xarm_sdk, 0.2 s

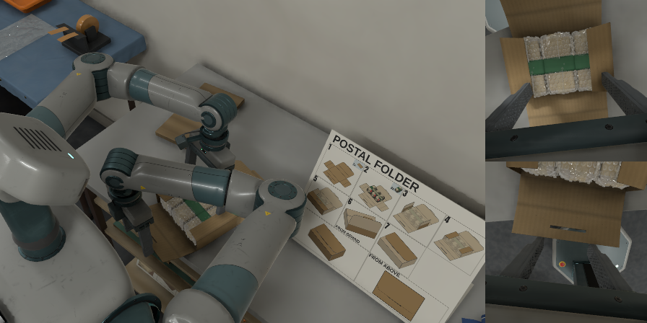R 284 188 43, -1 0 -100, -11 -99 0, 80. L 487 175 59, -20 3 -98, 9 100 1, 128. Base. Camera -34 -535 1167, 45 49 -75, 73 -69 -1
right.set_servo_cartesian([284.0, 188.1, 43.2, 180.0, 0.5, -6.2])
right.set_gripper_position(532)
left.set_servo_cartesian([486.7, 175.0, 59.0, 179.4, -11.7, 174.9])
left.set_gripper_position(850)
base.move(0.0, 0.0, 0.0)

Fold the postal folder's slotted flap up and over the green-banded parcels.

right.set_servo_cartesian([302.4, 186.2, 67.8, 180.0, 0.1, -6.2])
left.set_servo_cartesian([486.2, 175.8, 54.0, 180.0, -12.0, 174.9])
base.move(0.0, 0.1, 0.0)
